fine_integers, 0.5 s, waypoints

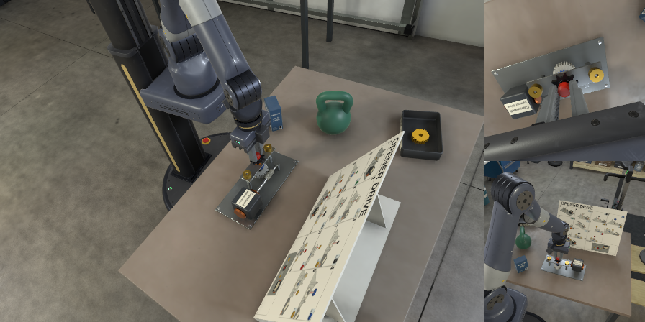R 399 -205 837, 0 -1 -100, 10 99 -1, 19. Base. Camera 754 -677 1541, -42 48 -77, 86 48 -17
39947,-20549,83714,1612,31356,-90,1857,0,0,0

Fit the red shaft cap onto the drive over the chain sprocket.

39988,-20527,83655,1615,31348,-96,3357,12,-1,-1
